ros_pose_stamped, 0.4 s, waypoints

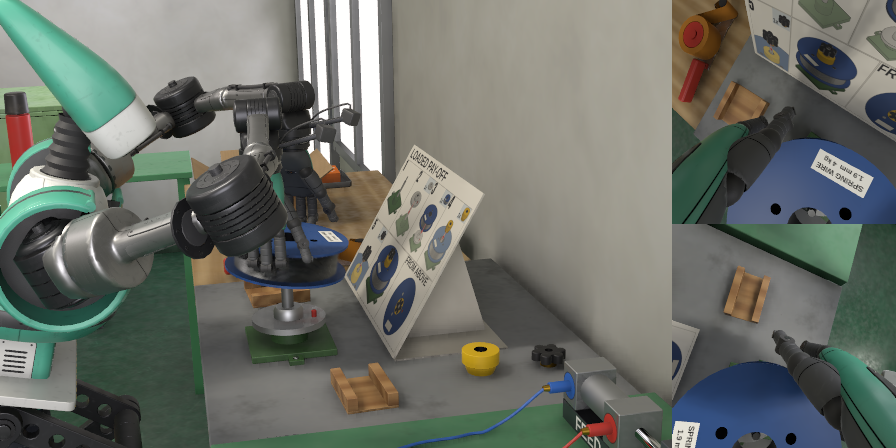R 416 -63 186, 25 53 -81, -30 -75 -58, 0, tips 64 96 80, 23 79 104, 4 84 111, -13 79 106, -33 68 91. L 465 42 186, -25 -53 -81, -30 -75 59, 0, tips 64 -96 80, 23 -82 106, 5 -84 110, -13 -77 106, -32 -68 91. Base. Camera 149 -1483 629, 23 93 -27, 97 -25 -4
right_pose: {position: {x: 0.4160, y: -0.0633, z: 0.1861}, orientation: {x: -0.933, y: 0.185, z: -0.075, w: 0.298}}
right_gripper: {position: 0.0000}
right_thumb: {thumb_x: 0.0645, thumb_y: 0.0957, thumb_z: 0.0799}
right_index: {index_x: 0.0230, index_y: 0.0789, index_z: 0.1043}
right_middle: {middle_x: 0.0044, middle_y: 0.0844, middle_z: 0.1110}
right_ring: {ring_x: -0.0134, ring_y: 0.0786, ring_z: 0.1058}
right_little: {little_x: -0.0333, little_y: 0.0683, little_z: 0.0908}
left_pose: {position: {x: 0.4647, y: 0.0425, z: 0.1860}, orientation: {x: 0.933, y: -0.185, z: -0.074, w: 0.300}}
left_gripper: {position: 0.0000}
left_thumb: {thumb_x: 0.0642, thumb_y: -0.0955, thumb_z: 0.0801}
left_index: {index_x: 0.0234, index_y: -0.0816, index_z: 0.1057}
left_middle: {middle_x: 0.0052, middle_y: -0.0839, middle_z: 0.1100}
left_ring: {ring_x: -0.0133, ring_y: -0.0773, ring_z: 0.1055}
left_little: {little_x: -0.0316, little_y: -0.0678, little_z: 0.0907}
base: {forward: 0.0000, left: 0.0000, turn_left: 0.000}

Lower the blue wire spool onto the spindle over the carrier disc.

right_pose: {position: {x: 0.4141, y: -0.0628, z: 0.1481}, orientation: {x: -0.932, y: 0.198, z: -0.069, w: 0.294}}
right_thumb: {thumb_x: 0.0649, thumb_y: 0.0961, thumb_z: 0.0791}
right_index: {index_x: 0.0230, index_y: 0.0779, index_z: 0.1043}
right_middle: {middle_x: 0.0044, middle_y: 0.0844, middle_z: 0.1109}
right_ring: {ring_x: -0.0133, ring_y: 0.0785, ring_z: 0.1058}
right_little: {little_x: -0.0335, little_y: 0.0573, little_z: 0.0849}
left_pose: {position: {x: 0.4627, y: 0.0430, z: 0.1480}, orientation: {x: 0.934, y: -0.190, z: -0.061, w: 0.295}}
left_thumb: {thumb_x: 0.0643, thumb_y: -0.0955, thumb_z: 0.0801}
left_index: {index_x: 0.0225, index_y: -0.0712, index_z: 0.0976}
left_middle: {middle_x: 0.0060, middle_y: -0.0779, middle_z: 0.1116}
left_ring: {ring_x: -0.0133, ring_y: -0.0752, ring_z: 0.1045}
left_little: {little_x: -0.0318, little_y: -0.0712, little_z: 0.0923}
base: {forward: -0.0001, left: 0.0001, turn_left: 0.000}
